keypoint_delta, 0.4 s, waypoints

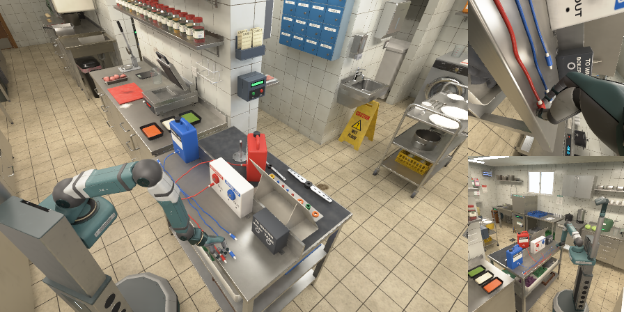R -48 1124 612, 36 81 -47, 82 -3 58, 2, tips 14 33 124, 16 58 125, 7 44 72. Base. Camera 1138, 0 64 77, 100 -1 0

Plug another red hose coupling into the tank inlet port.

R500501500502501504495501498t504522492i504480492m500500495 B500500500
